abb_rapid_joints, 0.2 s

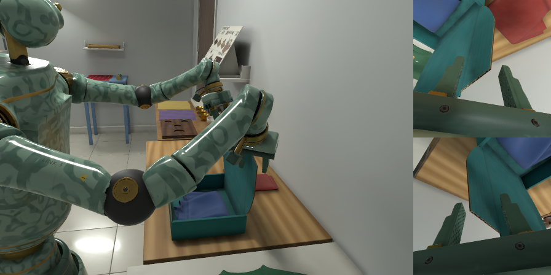R joints 83 23 -43 69 107 -112 -167, 666 -148 248, 25 42 -87, -85 53 0, 50. L joints 83 25 -43 71 107 -111 -166, 668 163 252, 28 -41 -87, 83 56 1, 50. Torso joints 259. Base. Camera 424 -746 572, 18 91 -37, 98 -17 4
T_ROB_R: MoveAbsJ [83.2,23.3,-43.0,69.4,107.0,-112.3,-167.3], vmax, fine, tool0;
T_ROB_R: g_MoveTo 49.9;
T_ROB_L: MoveAbsJ [83.1,25.3,-43.0,70.9,106.5,-111.5,-165.9], vmax, fine, tool0;
T_ROB_L: g_MoveTo 49.8;
Set_torso [259.0];
Set_base [0.0,0.0,0.0];

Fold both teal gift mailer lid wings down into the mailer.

T_ROB_R: MoveAbsJ [82.9,22.7,-43.0,68.7,106.1,-111.6,-168.0], vmax, fine, tool0;
T_ROB_R: g_MoveTo 44.9;
T_ROB_L: MoveAbsJ [82.8,24.8,-43.0,70.5,105.8,-110.9,-166.4], vmax, fine, tool0;
T_ROB_L: g_MoveTo 44.8;
Set_base [0.2,-0.2,0.0];
